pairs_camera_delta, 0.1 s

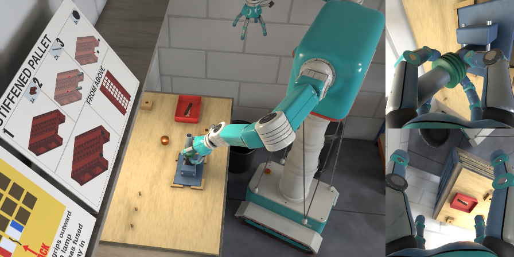R 249 -437 1771, 0 67 74, -49 65 -58, 126, tips 0 -73 123, 72 0 123, 0 72 123, -72 0 123. L -13 95 1595, -59 35 73, 75 -8 65, 38, tips 0 26 122, 25 0 122, 0 -25 122, -26 0 121. Base. Camera 1388, 0 -67 -74

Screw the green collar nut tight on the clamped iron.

R: position x=+1 y=+0 z=-1 rotation rx=+0.1 ry=-0.1 rz=+0.1 ring ring_x=+0 ring_y=+0 ring_z=+0 | L: position x=+0 y=+3 z=-3 rotation rx=-0.8 ry=+0.2 rz=+1.6 grip=-15 thumb thumb_x=+0 thumb_y=-20 thumb_z=-10 index index_x=-30 index_y=+2 index_z=-18 middle middle_x=+0 middle_y=+29 middle_z=-17 ring ring_x=+29 ring_y=+2 ring_z=-15 | base forward=+0 left=+0 turn_left=+0.0
